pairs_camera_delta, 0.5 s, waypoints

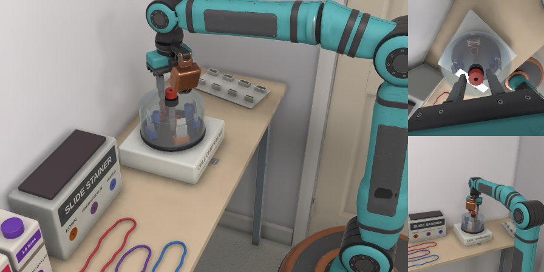R -88 -119 1382, 0 80 60, 87 -30 40, 44. Camera 943, 0 -80 -60

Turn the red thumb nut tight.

position x=+0 y=+0 z=+0 rotation rx=+0.2 ry=-20.1 rz=-15.2 grip=-40
